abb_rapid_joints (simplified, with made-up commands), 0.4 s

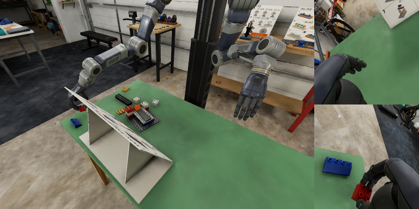R joints 13 40 -16 44 -12 -51 38, 658 -305 51, 0 0 -100, 86 -51 0, 26, tips 15 26 124, 24 66 125, 6 66 125, -10 40 59, -21 40 54. L joints 24 -14 32 125 33 -86 -41, 288 371 165, 0 0 -100, -99 -11 0, 96, tips 15 12 123, 21 -106 124, 4 -106 125, -13 -107 122, -28 -104 102. Torso joints 661. Base. Camera 855 416 563, -58 -51 -63, -65 76 -2
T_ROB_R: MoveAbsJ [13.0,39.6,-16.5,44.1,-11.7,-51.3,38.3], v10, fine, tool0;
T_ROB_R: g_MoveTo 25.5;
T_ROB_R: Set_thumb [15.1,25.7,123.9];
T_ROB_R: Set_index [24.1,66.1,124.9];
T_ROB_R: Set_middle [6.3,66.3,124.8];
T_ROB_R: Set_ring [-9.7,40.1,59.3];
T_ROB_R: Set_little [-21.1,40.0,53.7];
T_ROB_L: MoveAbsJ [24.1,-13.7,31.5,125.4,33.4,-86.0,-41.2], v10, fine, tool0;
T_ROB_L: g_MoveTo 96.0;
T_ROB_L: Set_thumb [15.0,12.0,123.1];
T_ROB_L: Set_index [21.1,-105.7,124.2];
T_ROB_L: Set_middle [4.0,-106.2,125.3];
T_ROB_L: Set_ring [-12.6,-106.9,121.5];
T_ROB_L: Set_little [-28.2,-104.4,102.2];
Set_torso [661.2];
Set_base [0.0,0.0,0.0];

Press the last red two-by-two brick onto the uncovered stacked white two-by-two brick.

T_ROB_R: MoveAbsJ [13.0,36.9,-16.6,51.3,-11.5,-55.8,36.9], v80, fine, tool0;
T_ROB_R: g_MoveTo 10.9;
T_ROB_R: Set_thumb [17.6,50.1,115.9];
T_ROB_R: Set_index [22.3,52.6,121.0];
T_ROB_R: Set_middle [5.6,53.9,119.9];
T_ROB_R: Set_ring [-9.7,41.0,57.2];
T_ROB_R: Set_little [-21.3,41.5,51.3];
T_ROB_L: MoveAbsJ [24.1,-13.7,31.6,125.4,33.5,-86.0,-41.3], v10, fine, tool0;
